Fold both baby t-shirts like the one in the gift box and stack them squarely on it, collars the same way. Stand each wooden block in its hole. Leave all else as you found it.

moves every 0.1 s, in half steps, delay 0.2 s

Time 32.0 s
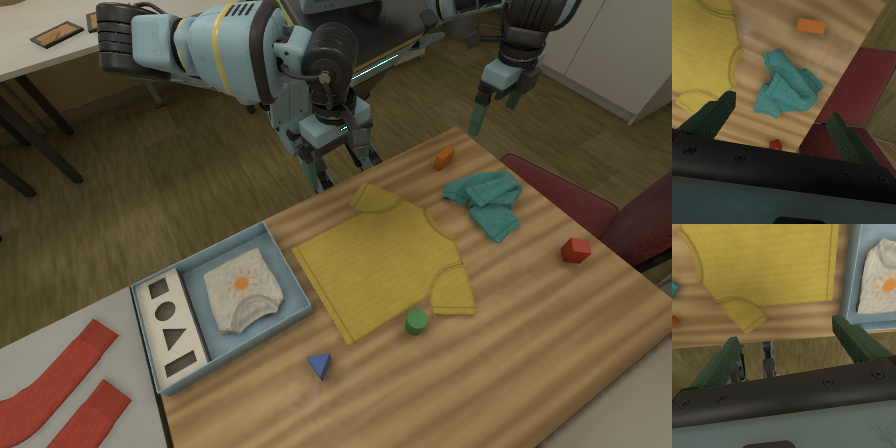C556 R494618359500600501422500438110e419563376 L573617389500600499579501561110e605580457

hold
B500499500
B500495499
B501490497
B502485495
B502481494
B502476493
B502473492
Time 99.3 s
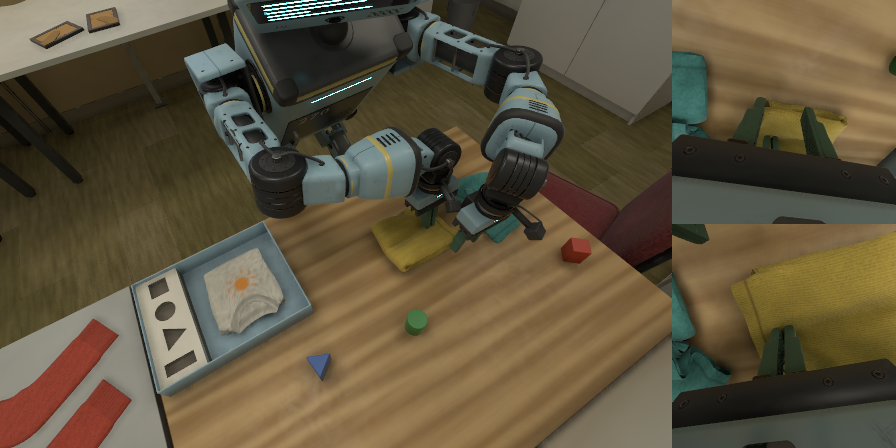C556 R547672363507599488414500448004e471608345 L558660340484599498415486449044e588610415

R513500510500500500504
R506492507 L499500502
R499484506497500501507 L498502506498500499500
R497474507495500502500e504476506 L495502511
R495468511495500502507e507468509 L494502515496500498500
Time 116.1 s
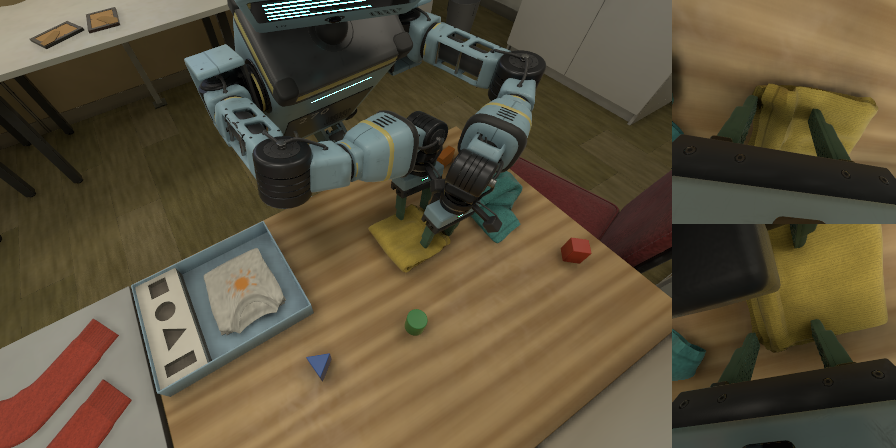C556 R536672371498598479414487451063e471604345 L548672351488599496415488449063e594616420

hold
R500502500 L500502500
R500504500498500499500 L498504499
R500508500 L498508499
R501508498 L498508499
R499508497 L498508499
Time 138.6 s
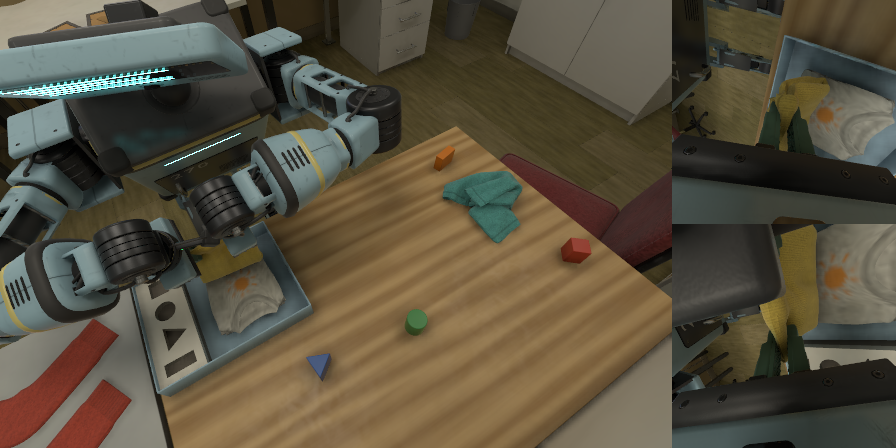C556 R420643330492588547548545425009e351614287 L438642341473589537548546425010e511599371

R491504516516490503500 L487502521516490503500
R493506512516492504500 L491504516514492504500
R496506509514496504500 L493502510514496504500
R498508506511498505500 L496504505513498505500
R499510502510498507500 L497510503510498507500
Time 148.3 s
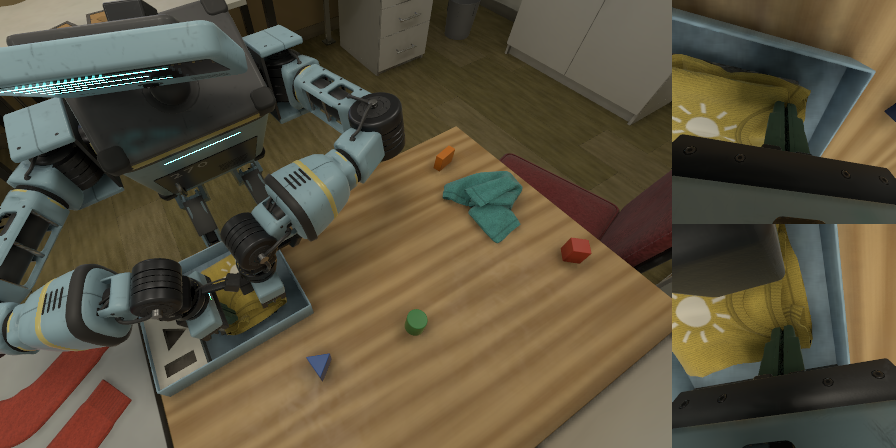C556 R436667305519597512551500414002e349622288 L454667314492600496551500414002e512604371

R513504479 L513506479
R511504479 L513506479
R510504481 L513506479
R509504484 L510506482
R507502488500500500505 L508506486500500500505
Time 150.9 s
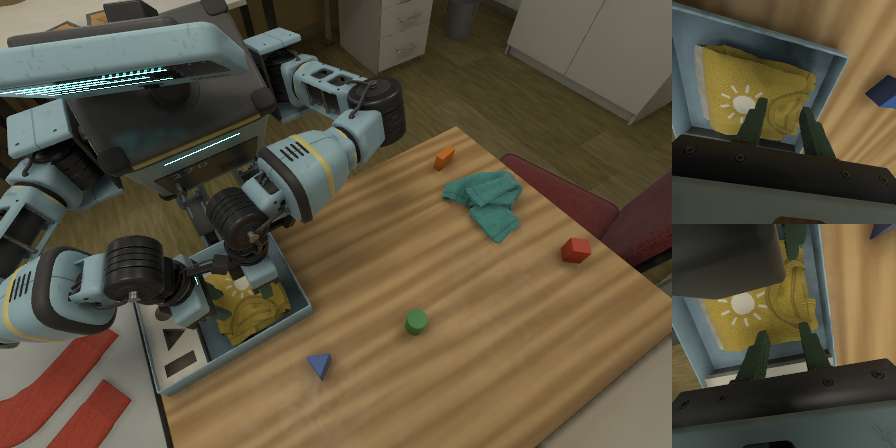C556 R435651307519597511551500414036e350614287 L453651317493600495551500414039e512596373

R474510552498500499500e487498501 L471510553499500497500e504492506
R476512546498500499497 L475512548e501496503
R481512540496500498500 L478512541498500499500
R484520532 L482518532498500499500
R485522526498500499500 L485520524498500499500
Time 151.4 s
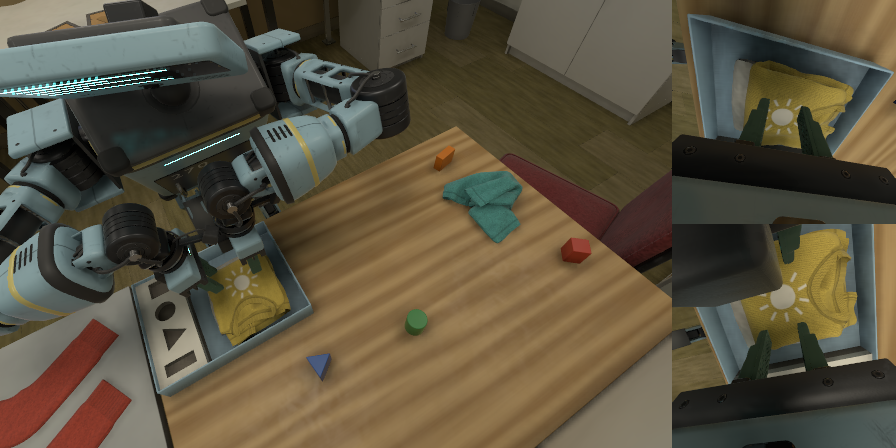C556 R428654321521597509551497414033e346614288 L445654331494600493551497414035e514593375

R487526521 L486528522498500499500
R490528519499500497500 L488530519498500499500
R491528516497500497500 L492528514498500499500
R493524510 L493524510
R498516506 L497516507498500499500
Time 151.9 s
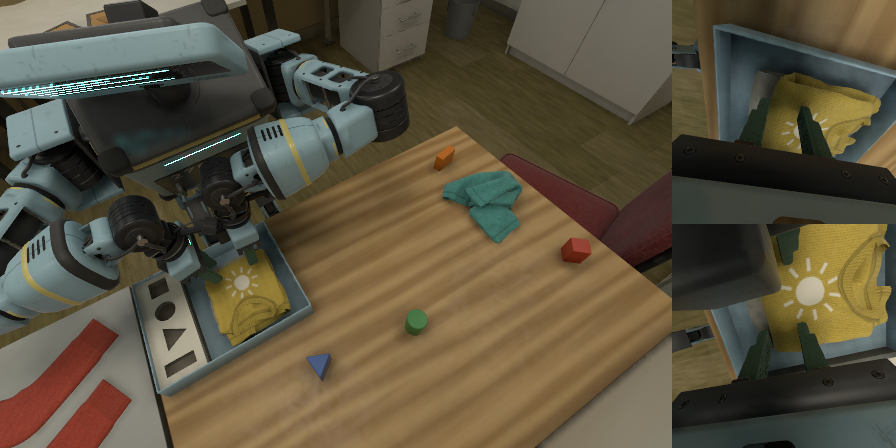C556 R424660328523597507550494414033e345618288 L441660338495599491552495414035e513595374

hold
hold
hold
L501500498
R501504498 L501504498
R499508497 L498508499
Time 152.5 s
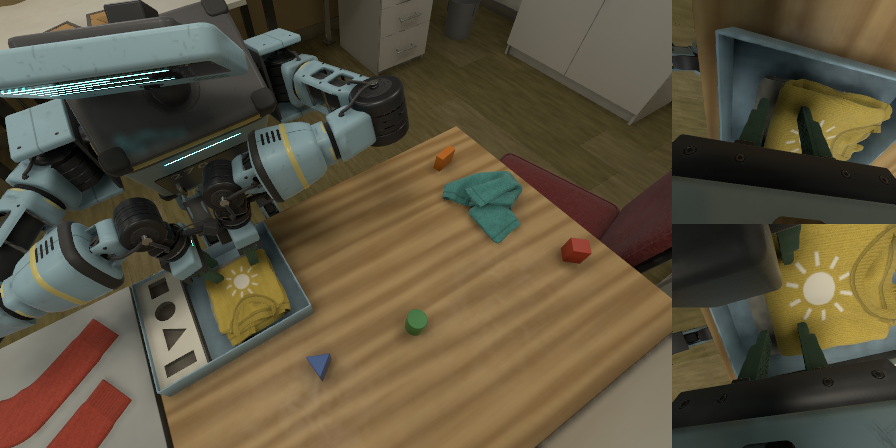C556 R423664330523597506550493414033e344620288 L440664339496599490551493415035e513597373

R498512499 L498512499
R497512501499500502500 L500512500
R500512500 L500512500
R500512500 L500512500
R498512499 L500512500501500498500
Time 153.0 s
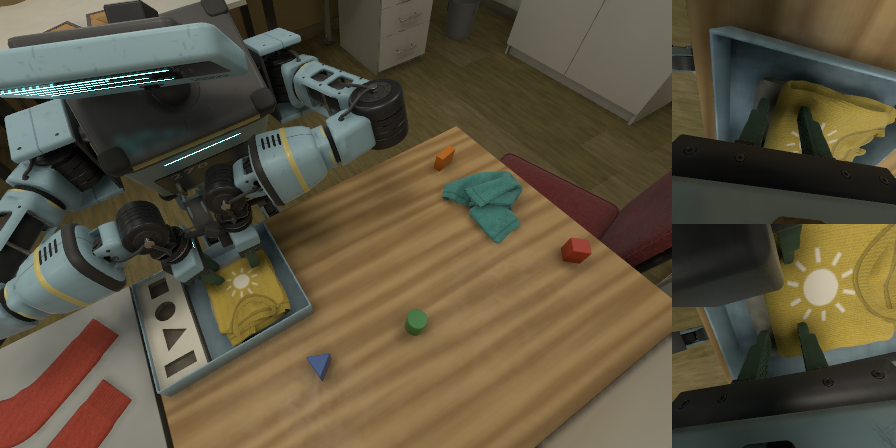C556 R423666330523597506550493414033e344621288 L440666339496599490551493415035e513598373

R498512499 L500512500
R500498500 L500500500500500500500
R500496500
hold
hold
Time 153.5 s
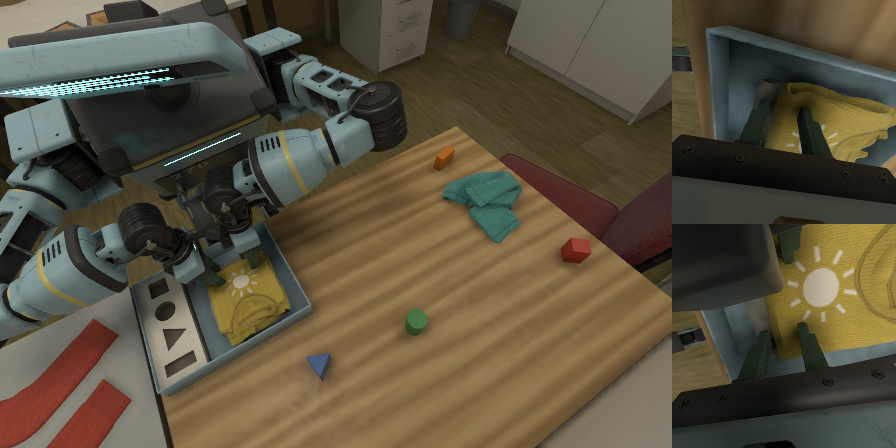C556 R423667330523597505551493414033e344622288 L440667339496599489552493415035e513599372

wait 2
R500502500493502497500 L501502498495500496500
R500502500486502492497 L501502498488500493495
R502500496488502493500 L501502498488500493500
R502500494492502494495 L502502496492500494495
R504500495 L503500493495500496500
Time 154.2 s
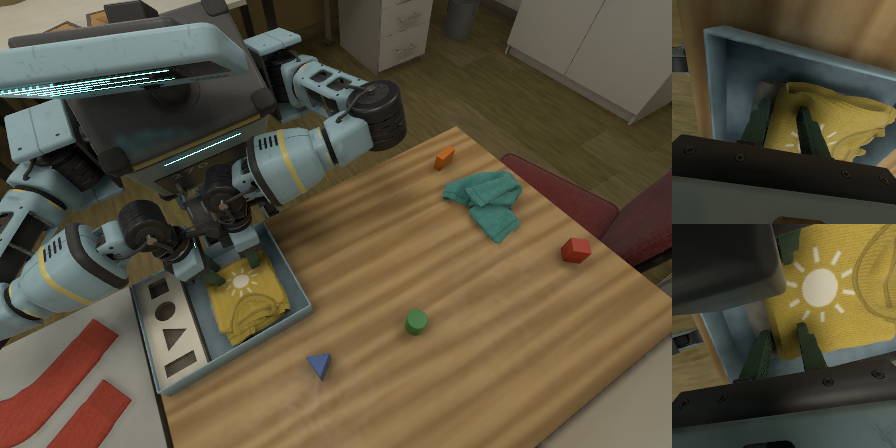C556 R423668330526597500549487414030e344622288 L440668339499599485551488415030e512598372

R502500494496500498494 L502500494496500498494
R502500494496500498500 L502500494496500498500
R504500495496500498495 L504500495498500499494
R504500495 L504500495498500499500
R503500493498500499494 L505502493496500498495
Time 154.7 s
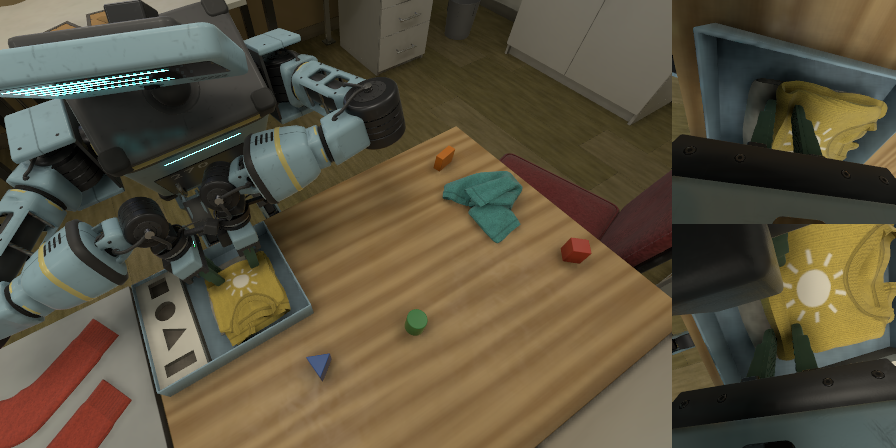C556 R424667328529596495548481414020e344622288 L441667338502598480551481416020e511597372

R502500494496500498500 L502502494
R502502496496502498497 L502502496498500499496
L501502498496500498500
R500504500498500499500
R500504500496500498500 L500504500499500497500
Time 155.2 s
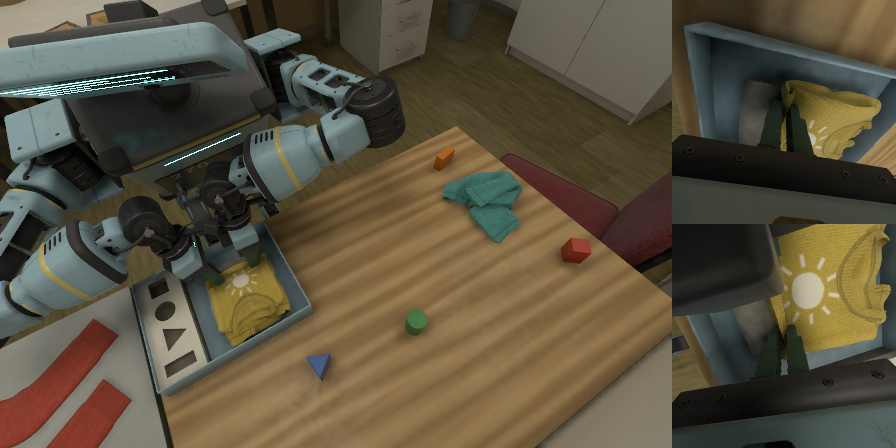C556 R425667327530595492548478415008e345622288 L442667336503597477550479416008e511596372

L501504498499500497500
L501502498498500499500
R498504499500500500500
L500504500
hold
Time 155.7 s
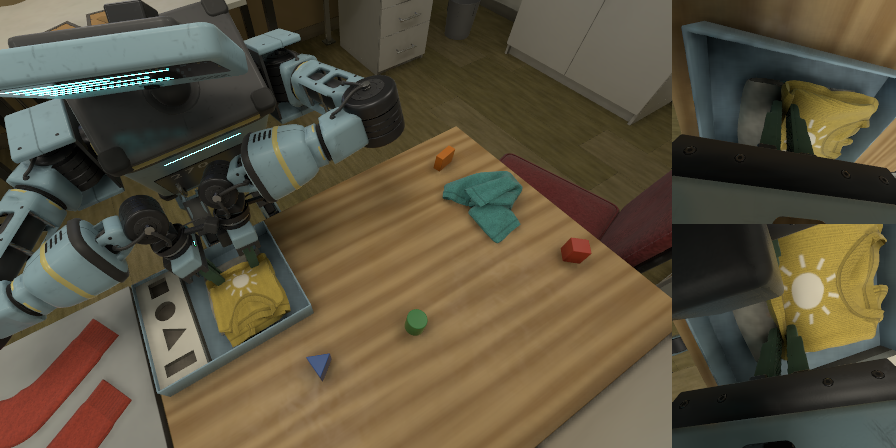C556 R425667327531595490547476415008e345622288 L442667336505597475550476417008e511596372

hold
hold
R500502500504500502500 L500500500504500502500
R499500502506500502500 L500498500506500502500
R499498502507498503500 L499498502507498503500
R499496502507498503500 L497498503507500503500
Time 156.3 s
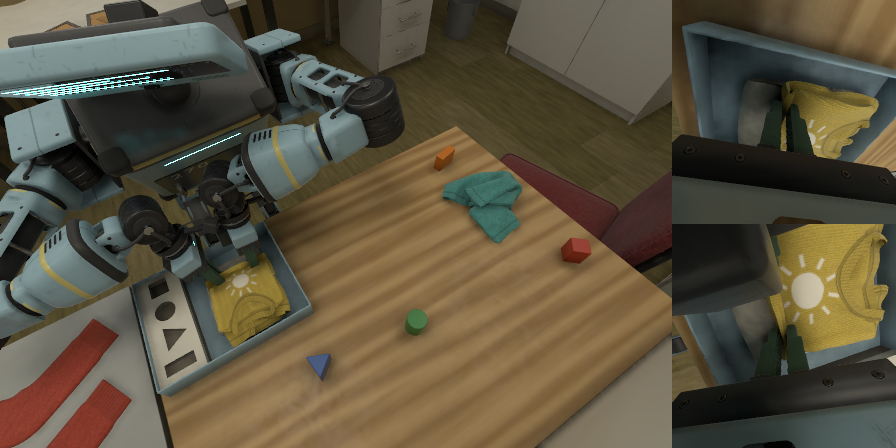C556 R425667327531595491547477415008e344622288 L442667336504597476550477417008e511596372

R497496503507500505500 L497498503505500504500
R496498505505500504500 L496496505505500504500
R495498507504498502500 L493496506506500502500
R493498506504498502500 L494498504504500502500
R491498505506500502500 L491500505504500502500
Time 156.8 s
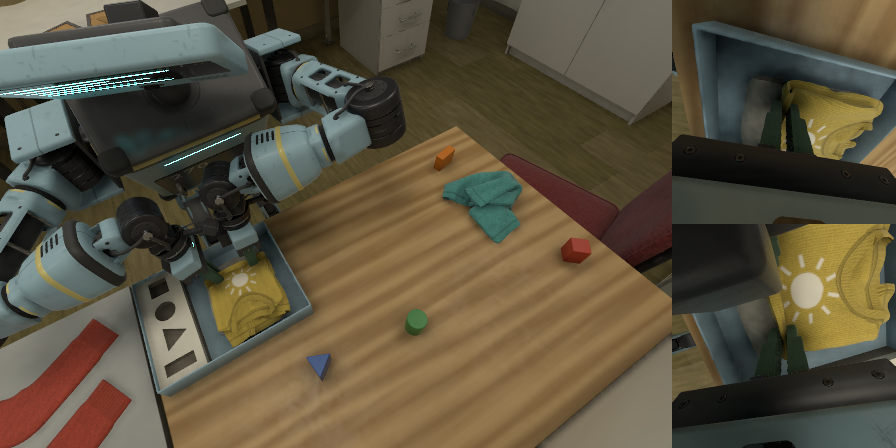C556 R424666328528596497548483414008e344621288 L441666337501598481551483416008e512596372

R491498505 L493500506504500502500
R491500505503500503500 L493500506504500502500
R493502506503500503500 L491500507504500502500
R493502506504500502500 L491500507503500503500
R491502507504498502500 L493502506503500503500
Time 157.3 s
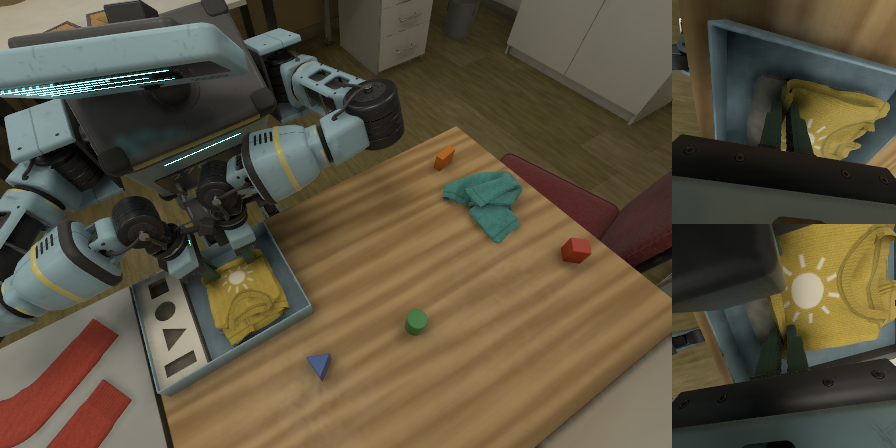C556 R422666329526597500549487414008e343621288 L439666339500599484552487415007e511597371

R492502508 L493502506
R496502505502500501500 L494502504502500501500
R497500503 Le498496499
hold
hold
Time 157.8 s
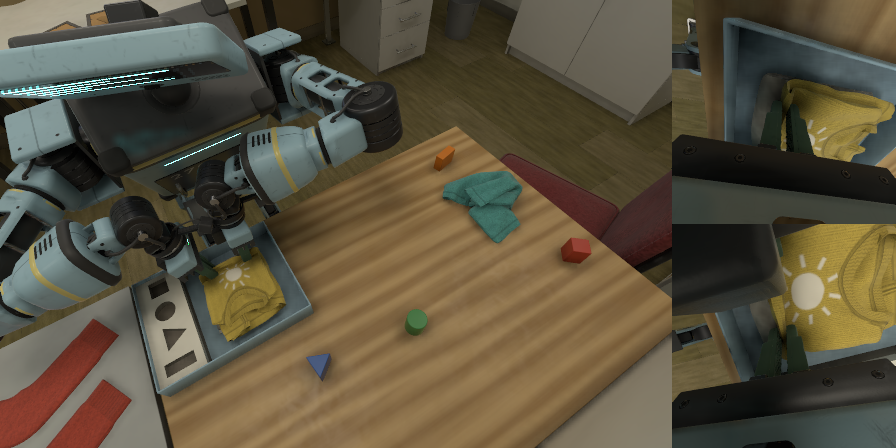C556 R420666331525597503550490414008e341621288 L437666340498599487552490415007e510597371

hold
R499500502503500503500 L498500504504502502500
R498500504507498505500 L498500506507502505500
R498500504508498506500 L499500506508500506500
R498500506508500506500 L497500507507500505500
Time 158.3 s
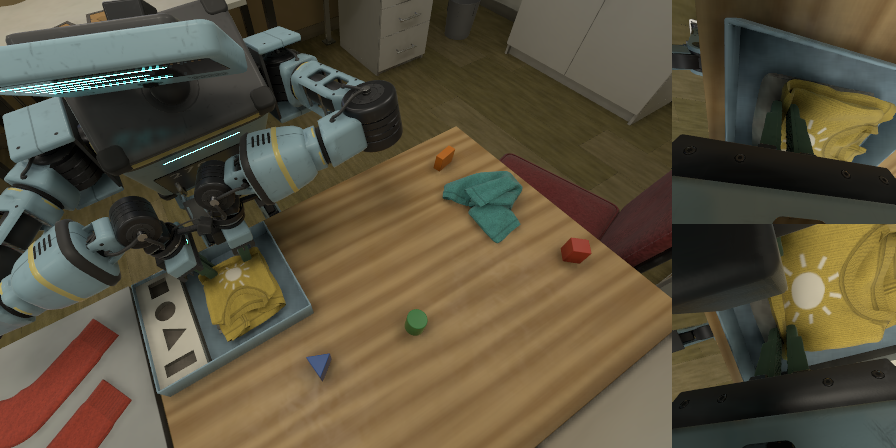C556 R420666331524597504550491414008e342621288 L437666340498599488551491415007e510597371

R498500506 L497500507506502502500
R498500506504500502509 L497500507506502502510
R496500505504500502500 L498500506
R497500503504500502514 L498500506502500501516
R498500506 L496500505502500501500
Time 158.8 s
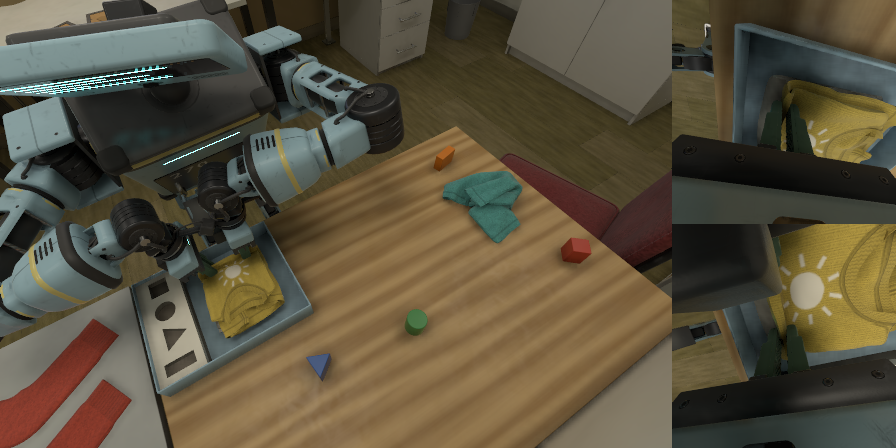C556 R419666333520597509551498414015e342622288 L436666342494600494551498414013e511599371

R498500504502498501505 L497500503502500501505
R498500504 L499500502502500501500
R499498502 L499498502
R501490498 L501490498
R502480494500500500492 L502480494500500500492
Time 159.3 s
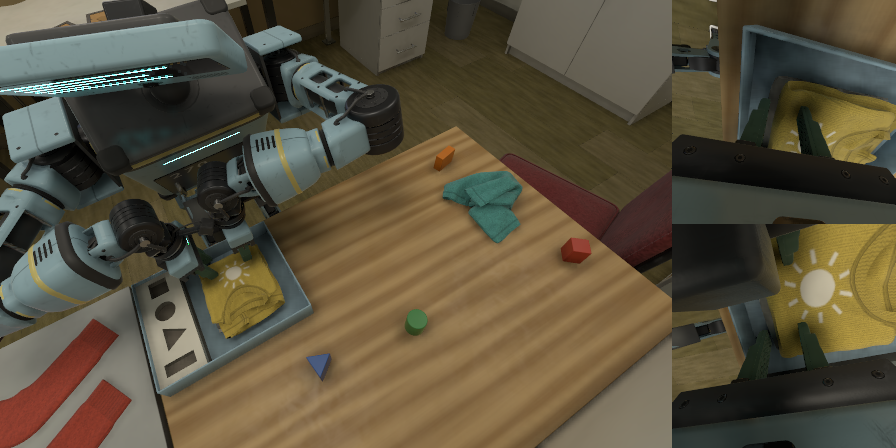C556 R419666334519597512551500414034e342622288 L435666343493600496551500414034e511599371

R506470492 L507468490
R510462487500500500494 L508462486500500500494
R512466483 L510468482
R510476481500500500495 L512478481500500500495e505484509
R513490475e504490500 L515488476
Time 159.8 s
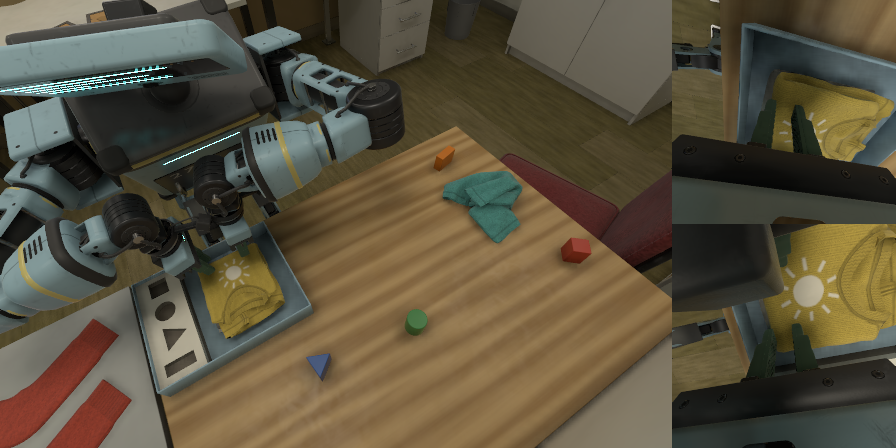C556 R420658332519597512551500414020e343618288 L437658341493600496551500414020e512596372

R518500468500500500495e504494500 L518498468500500500495
R524504460e506500501 L524504460
R526508454e511508500 L528510455
R527510453e511506500 L528510453
R526512454500500500497 L526512454500500500497
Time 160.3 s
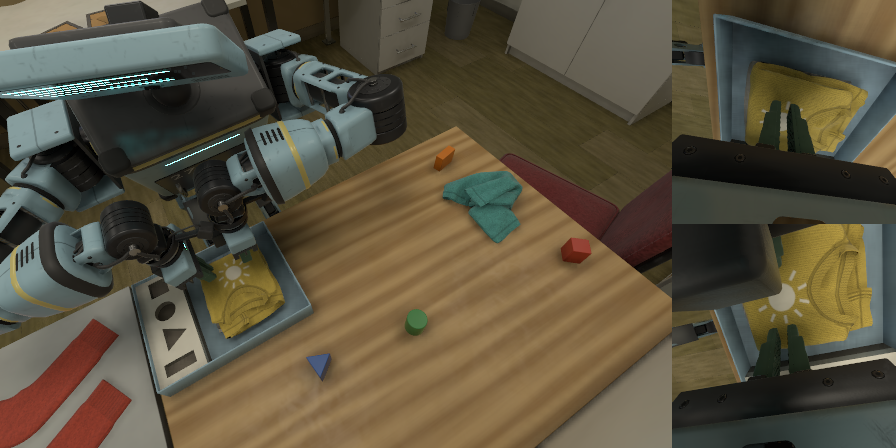C556 R424657324519597512551500414010e344617288 L441657334493600496551500414010e513596373

R522512464 L520512463
R516514472 L516514472
R510516481 L512514481
R507518490 L507518490
R504520495 L502522494
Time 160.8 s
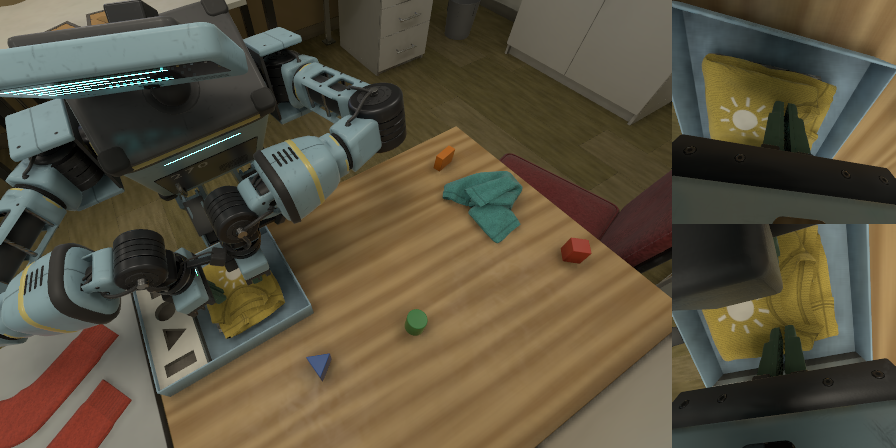C556 R431660313519597512552501414004e346619288 L447660323492600496550500414003e513600372

R502522496 L502522494
R502520494 L504518495
R503516493 L504514495
R506508492 L506510492
R507504490500500500497 L507504490
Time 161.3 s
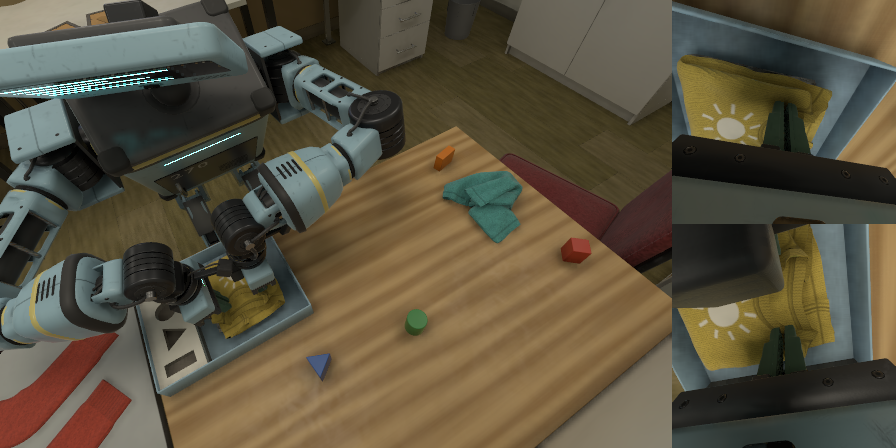C556 R432665311519597512551500414004e346622288 L449665321492600496550500414003e513603371

R508502486 L508502486
R508502486500502500507 L509502484
R509502484 L509502484
R508500486 L508502486
R507500490 L507500490
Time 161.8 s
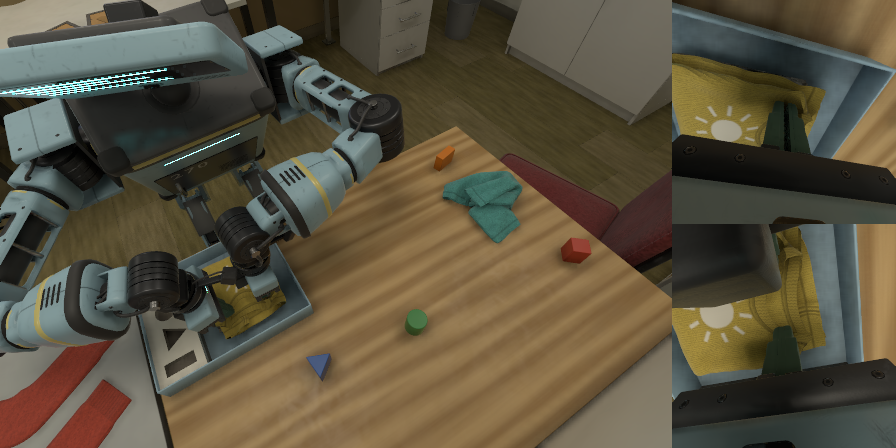C556 R434667308519597512551501414004e348623288 L451667317492600496551500414003e512605371

R503498493500500500504 L503498493500500500505
R502490496 L502490496
R501480498498500499504 L501482498500500500503
R500472500e503478499 L500470500e498478504
R499464502500500500506 L500464500500500500507
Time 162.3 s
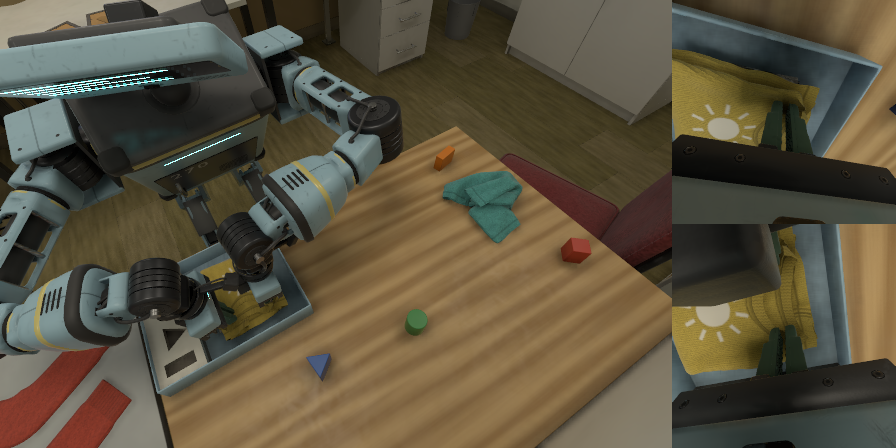C556 R435666306519597512551501414006e349623288 L452666315492600496550500414007e512605370

R499464502 L499464502
R498466504500500500508 L496466505500500500508
R497464507 L494466508
R495464513500500500509 L493464510500500500509
R495466513 L493464512
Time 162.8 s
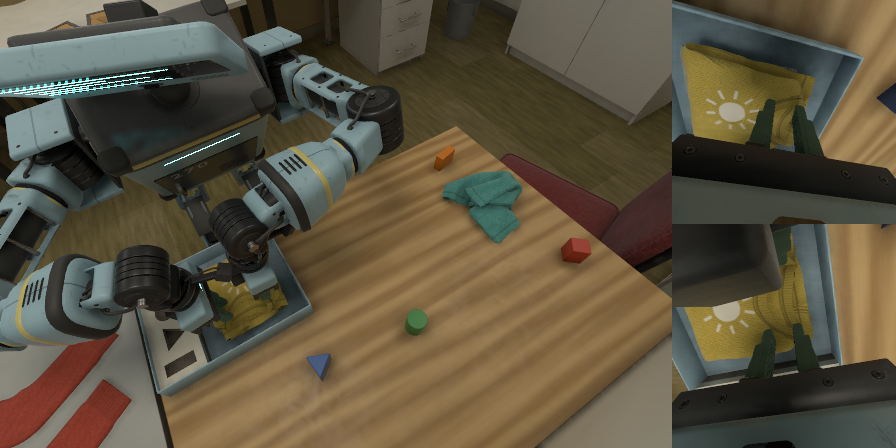C556 R435657306519597511551500414024e349617287 L452657316492600496550500414024e512599371

R493468512502498501507 L493468512500500500507
R493472512 L493472512
R493478512500500500500 L493478510
R495486507 L497488507e498486504
hold
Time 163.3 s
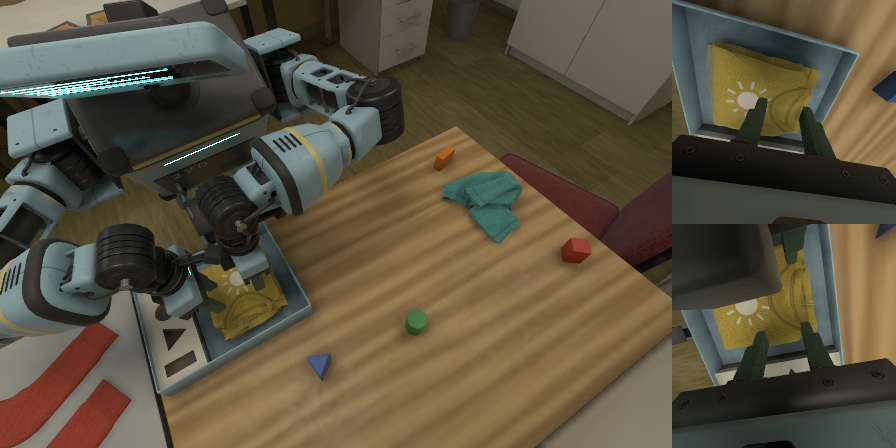C556 R433648309519597512551500414040e349613287 L450648319493600496550500414040e512595372

hold
hold
hold
B500502500
B500506500
B500509500
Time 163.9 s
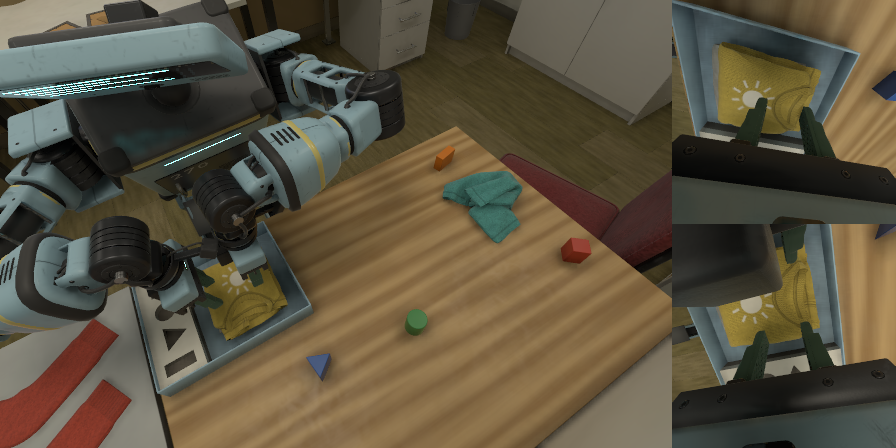C556 R432646310519597512551500414040e349613287 L449646320493600496550500414040e511593373

B500511500
B500513500
B500516500
B500519500
B500521500
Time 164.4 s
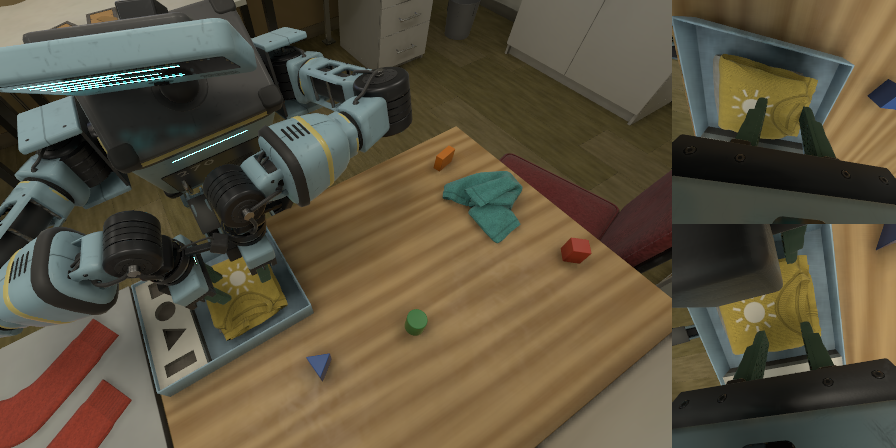C556 R437646313519597512551500414040e353613290 L453646322493600496550500414040e516593376

B500523499
B500526499
B500528500
R502500501 B500529500
B500531500
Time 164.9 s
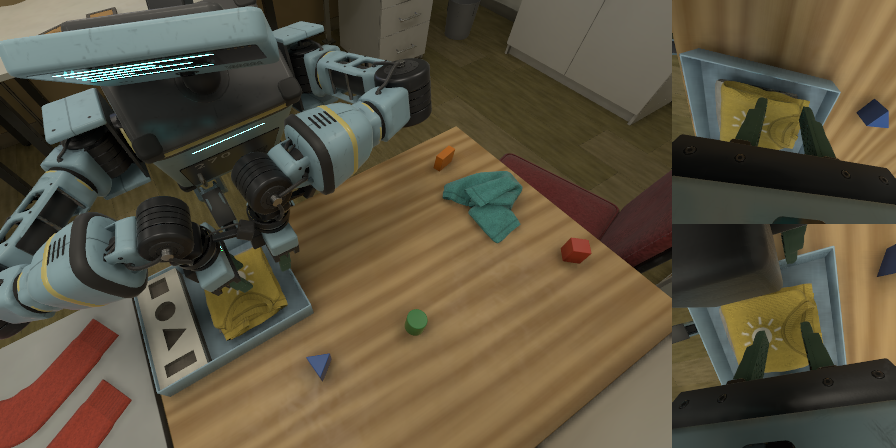C556 R447646319519597512551500414040e363613296 L463646328493600496550500414040e526593382

B500533500
B500535500
B500536499
B500537499
B500538500
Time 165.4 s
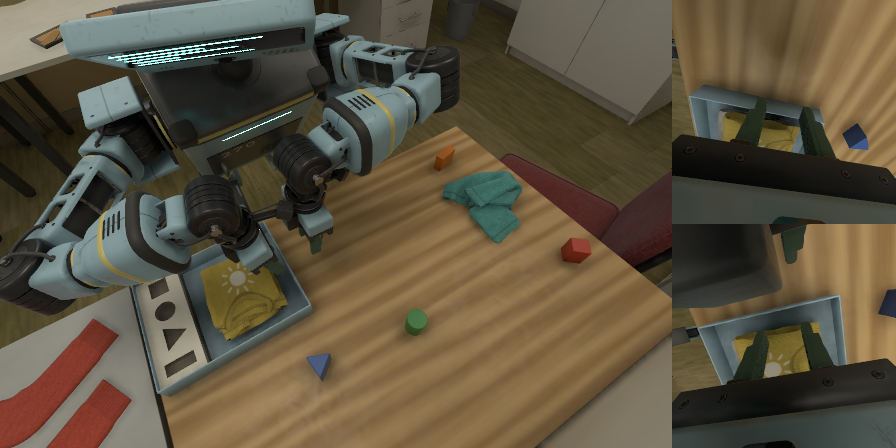C556 R463646329519597512551500414040e381613307 L480646339492600496550500414040e544593393

B500538500
B500539500
B500540499
B500540499
B500540500
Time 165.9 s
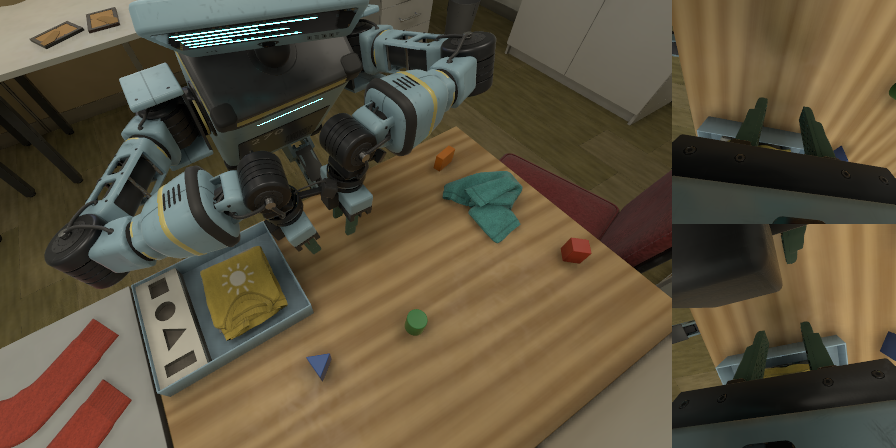C556 R479646339519597512551500414040e396613316 L496646348492600496550500414040e558593401

B500539500
B500539500
B500538500
B500538499
B500536499
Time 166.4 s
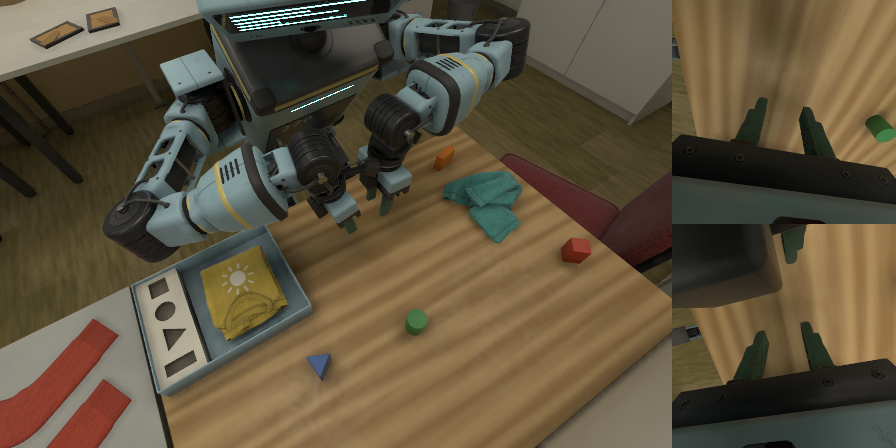C556 R498646350519597511551500414040e414613327 L515646359492600496550500413040e577593412

B500535500
B500534500
B500533500
B500531500
B500529500
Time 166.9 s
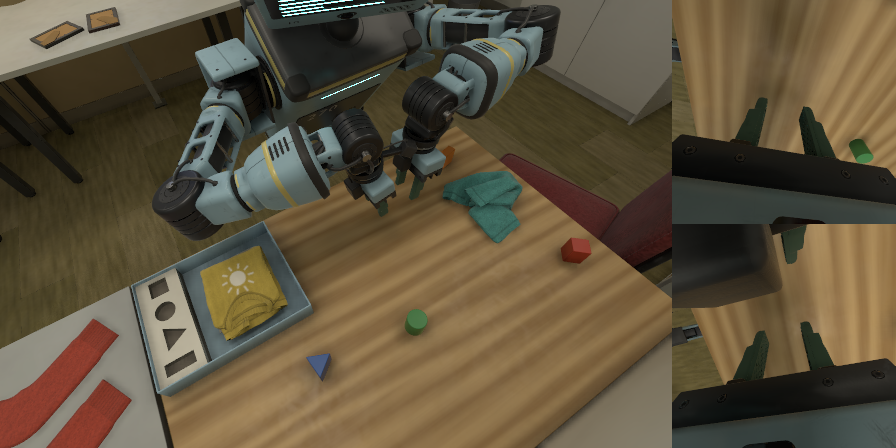C556 R515646360519597511551500414040e431613338 L531646369492600496550500413040e594593422

B500527499
B500525499
B500523500
B500520500
B500517500
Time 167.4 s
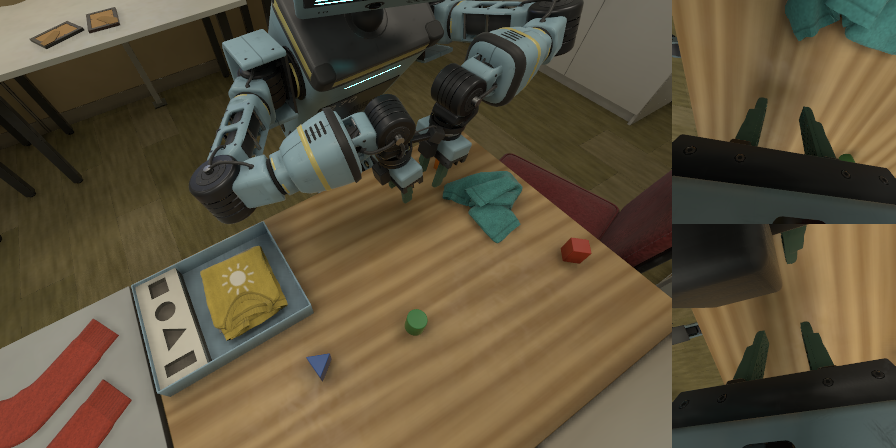C556 R528646368519597511551500414040e444613346 L545646377492600496550500413040e607593430

B500515500
B500513500
B500510500
B500507500
B500505500
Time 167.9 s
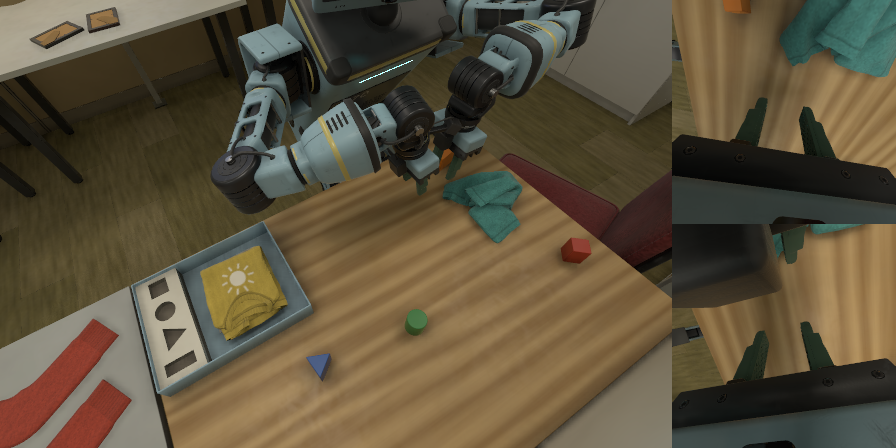C556 R536646373519597511551500414040e452613350 L553646382492600496550500413040e615593435

hold
hold
hold
R505500493498500504500 L508500506501494498500
R513500486498500506500 L518500514501488498500
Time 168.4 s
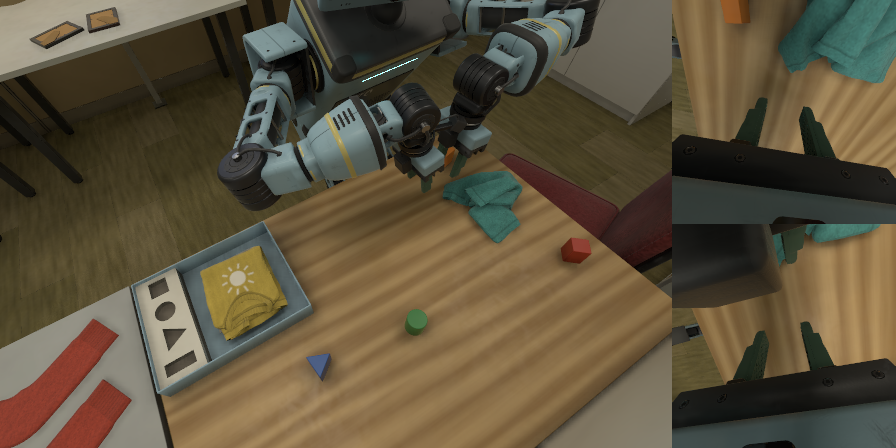C556 R538646374519597511551500414040e454613352 L555646383492600496550500413040e617593436

R519500482495498507500 L523500516503484499500
R519500480494498508497 L525500517503482497500
R522500479493500510500 L528500521503478497500
R525500478493500510500 L530500521503476497500
R529500478494498508500 L530498521503476497500
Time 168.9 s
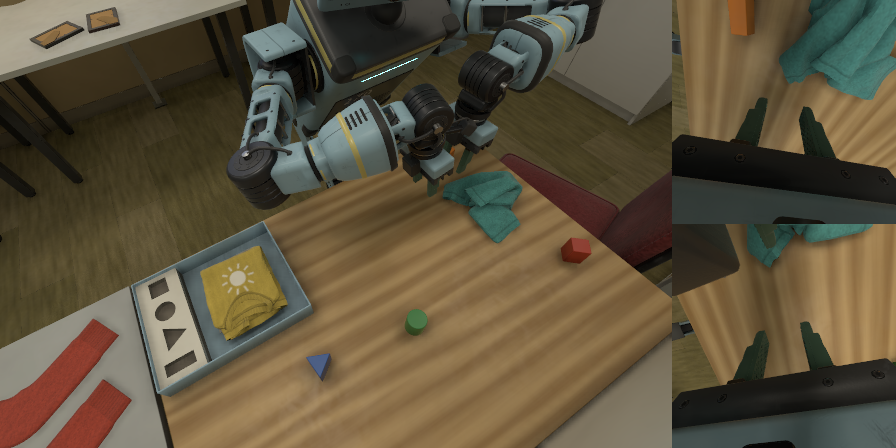C556 R541646370514599509551500414037e460611351 L559646387494600497559501419040e620593439

R530500476494498508500 L530498521503474497500
R532500477494498508500 L532500522503474497500e518486525
R531500478494498508500 L533500520503474497503
R532500481495498507500 L529500519502474496500
R533500479496498505500 L529500519502472496500
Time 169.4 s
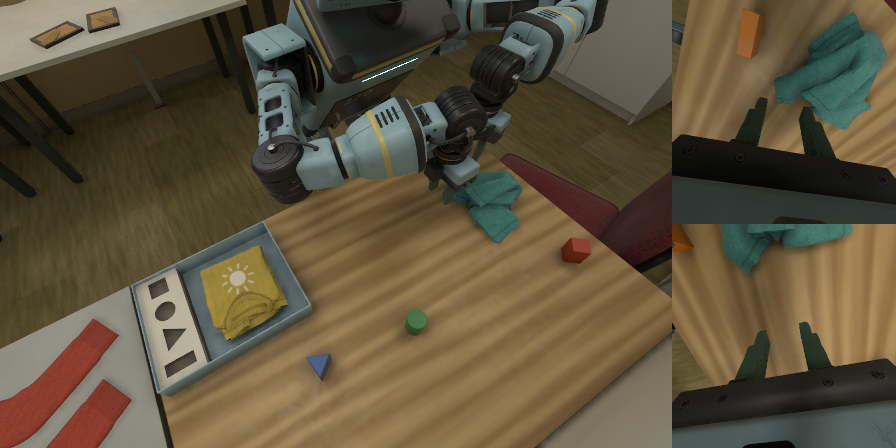C556 R549646364505600504552500415037e471609352 L568646392498600499577501436040e626591445

R532500481496498505500 L527500518503472499500
R531500483e533488510 L523500516503474499500
R532502485499498502500 L522502514501474498500
R535504489500498500500 L521504513500474500500
R541510491 L521508511500472500500
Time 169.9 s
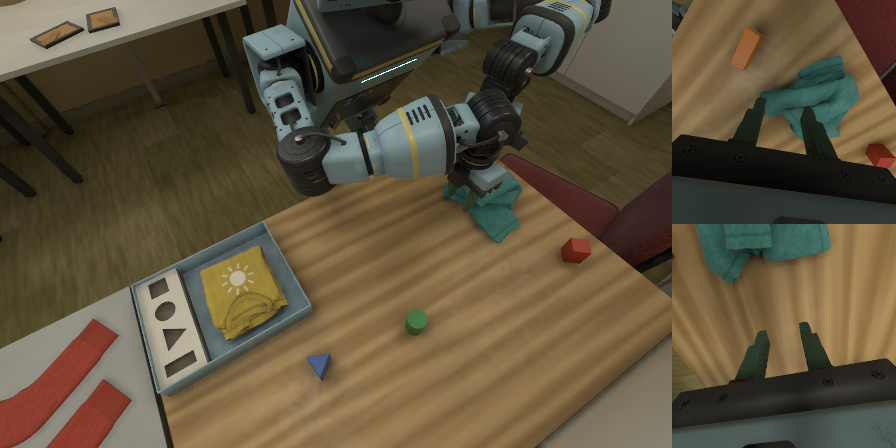C556 R558646359500600500554500416037e482607355 L575646398500600500591500458043e630589451

R544514493500498500500 L521512513500472500500
R546516494500496500500 L521516513500472500500
R547518496 L521518513500470500500e512500518
R547520496498498499500 L519520510500470500500
R546520498498498499500 L518518510500472500500
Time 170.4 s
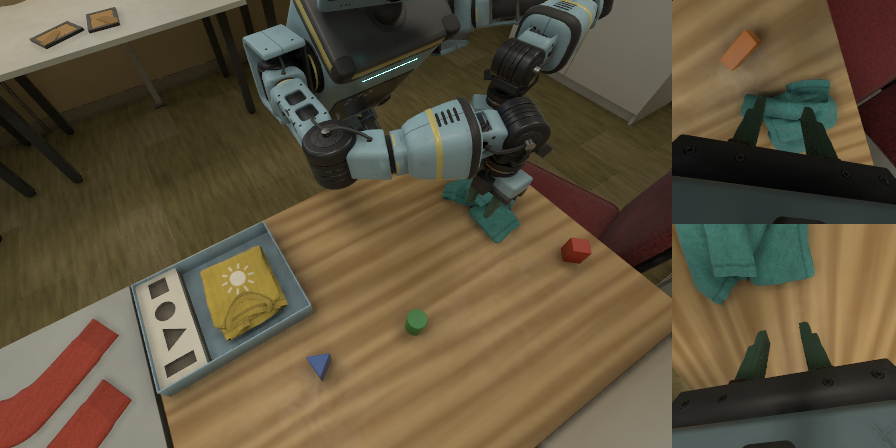C556 R569649356499600501556501417037e493607359 L581649401500600500599500483043e634590456

R546520500 L516520509500474500500
R543518501500498500500 L514520508500478500500
R537516500500496500500 L510518507500480500500
R530514500 L508514506500482500500
R517510501 L505508504500490500500
